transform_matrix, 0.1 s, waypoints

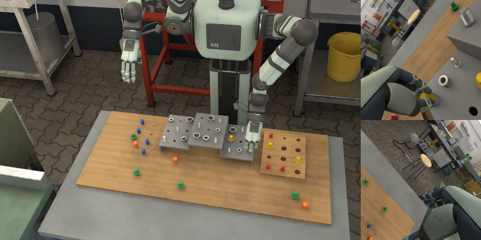R 503 -251 1254, 0 0 -100, 100 0 0, 81, tips 13 -10 103, 18 89 104, 3 90 105, -11 90 102. L 496 161 921, 1 -1 -100, -100 0 -1, 5, tips 13 -29 105, 20 -47 105, 5 -48 105, -8 -35 49. Base. Camera 1514 213 2103, -67 -21 -71, -23 97 -7
right matrix: 0.000 1.000 -0.001 0.503 1.000 0.000 0.000 -0.251 0.000 -0.001 -1.000 1.254; gripper: 0.081; thumb: 0.013 -0.010 0.103; index: 0.018 0.089 0.104; middle: 0.003 0.090 0.105; ring: -0.011 0.090 0.102
left matrix: 0.001 -1.000 0.005 0.496 -1.000 -0.001 -0.009 0.161 0.009 -0.005 -1.000 0.921; gripper: 0.005; thumb: 0.013 -0.029 0.105; index: 0.020 -0.047 0.105; middle: 0.005 -0.048 0.105; ring: -0.008 -0.035 0.049
base: 0.000 0.000 0.000

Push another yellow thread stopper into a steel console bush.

right matrix: 0.000 1.000 0.000 0.502 1.000 0.000 0.000 -0.252 0.000 0.000 -1.000 1.254
left matrix: 0.007 -1.000 -0.005 0.494 -1.000 -0.007 -0.006 0.162 0.006 0.005 -1.000 0.907; gripper: 0.000; thumb: 0.014 -0.039 0.102; index: 0.020 -0.044 0.104; middle: 0.005 -0.045 0.104
